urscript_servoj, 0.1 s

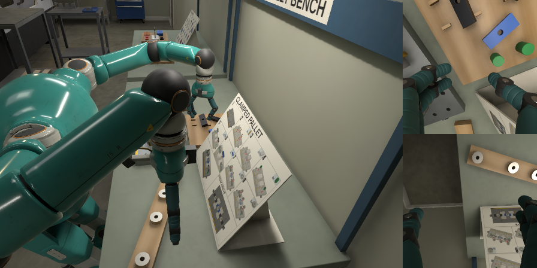R joints 120 110 -68 111 117 -110 -56, 362 -409 260, 0 0 -100, 0 100 0, 126, tips 0 -75 146, 12 74 147, -12 74 147. L joints 108 58 -67 93 -82 98 30, 524 153 122, -2 1 -100, 86 -50 -2, 50, tips 0 34 146, 12 -33 146, -12 -33 147. Torso joints 417. Base. Camera 346 -761 663, 16 81 -56, 98 -17 3
servoj([2.0897, 1.9254, -1.1821, 1.9413, 2.0359, -1.9276, -0.9824]) # right
rq_move(0) # right
set_thumb([0.000, -0.075, 0.146]) # right
set_index([0.012, 0.074, 0.147]) # right
set_middle([-0.012, 0.074, 0.147]) # right
servoj([1.8841, 1.0150, -1.1697, 1.6272, -1.4365, 1.7190, 0.5214]) # left
rq_move(153) # left
set_thumb([0.000, 0.034, 0.146]) # left
set_index([0.012, -0.033, 0.146]) # left
set_middle([-0.012, -0.033, 0.147]) # left
set_torso([0.417])
set_base([0.000, 0.000, 0.0000])

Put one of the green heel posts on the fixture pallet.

servoj([1.9026, 0.9438, -1.1932, 1.4998, -1.4574, 1.7039, 0.8565]) # left
rq_move(152) # left
set_thumb([0.000, 0.034, 0.145]) # left
set_index([0.012, -0.034, 0.146]) # left
set_middle([-0.012, -0.034, 0.146]) # left
set_base([0.000, 0.000, 0.0001])
